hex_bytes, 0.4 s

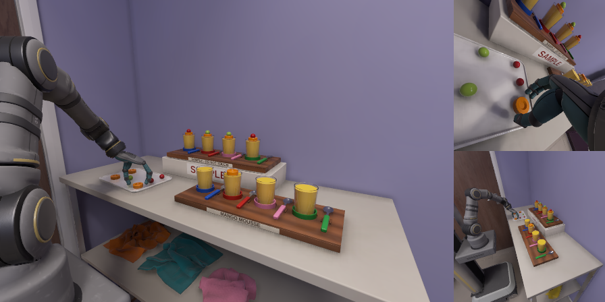R -312 257 693, 0 100 0, 97 0 23, 44, tips 13 11 104, 20 68 105, 5 68 105. Base. Camera 283, 0 21 98, 100 0 0

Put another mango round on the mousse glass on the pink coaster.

7FC80082D8008008008538008378008057CE80080A7CD801800800800
